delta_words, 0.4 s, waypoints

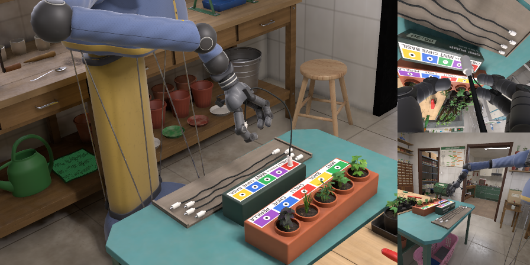R 134 884 1616, 48 86 -17, 51 -11 85, 50, tips 0 -37 160, 15 35 161, -15 36 162. Base. Camera 1878, -3 47 88, 100 7 0

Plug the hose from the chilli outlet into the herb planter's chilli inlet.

R up 1 near 9 ccw 15 tipleft 8 close 2t500501499i500500500m500499499 B500500500
